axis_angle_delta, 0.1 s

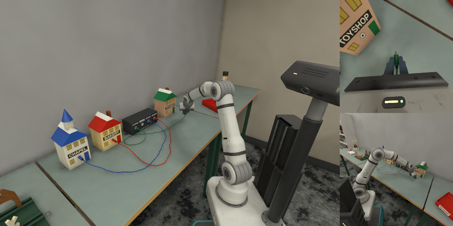R 244 -642 67, 4 -59 -81, -100 -6 -1, 13. Base. Camera 421 657 673, -4 -90 -42, -100 3 2

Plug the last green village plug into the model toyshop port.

position: 1.1 -1.2 -0.1; rotation: 0.00 0.00 1.00 10.0; gripper: 0.0
base: 0.0 0.0 0.0
